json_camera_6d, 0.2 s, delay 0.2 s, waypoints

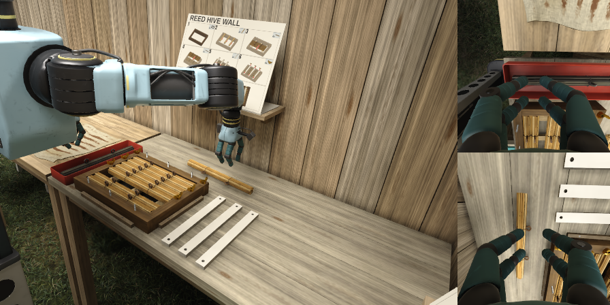R 4 22 1087, -3 87 49, -53 40 -75, 27, tips 19 -22 131, 19 21 131, -19 21 131, -19 -21 131. L -594 -38 1143, -7 90 44, 57 -32 76, 16, tips 19 16 131, 19 -16 131, -19 -16 131, -19 16 131. Base. Camera 633, 7 -90 -44
{"right": {"position": [0.004, 0.022, 1.087], "rotation": [0.845, 0.283, -0.454, -0.534, 0.396, -0.747], "gripper": 0.027, "thumb": [0.019, -0.022, 0.131], "index": [0.019, 0.021, 0.131], "middle": [-0.019, 0.021, 0.131], "ring": [-0.019, -0.021, 0.131]}, "left": {"position": [-0.594, -0.038, 1.143], "rotation": [-0.818, -0.304, 0.488, 0.571, -0.321, 0.756], "gripper": 0.016, "thumb": [0.019, 0.016, 0.131], "index": [0.019, -0.016, 0.131], "middle": [-0.019, -0.016, 0.131], "ring": [-0.019, 0.016, 0.131]}, "base": [0.000, 0.000, 0.000]}

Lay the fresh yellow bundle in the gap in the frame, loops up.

{"right": {"position": [0.020, 0.056, 1.108], "rotation": [0.821, 0.296, -0.489, -0.570, 0.494, -0.657], "gripper": 0.041, "thumb": [0.019, -0.029, 0.131], "index": [0.019, 0.029, 0.131], "middle": [-0.019, 0.028, 0.131], "ring": [-0.019, -0.028, 0.131]}, "left": {"position": [-0.594, -0.038, 1.142], "rotation": [-0.817, -0.308, 0.487, 0.572, -0.323, 0.754], "gripper": 0.016, "thumb": [0.019, 0.016, 0.131], "index": [0.019, -0.017, 0.131], "middle": [-0.019, -0.016, 0.131], "ring": [-0.019, 0.016, 0.131]}, "base": [0.000, 0.000, 0.000]}
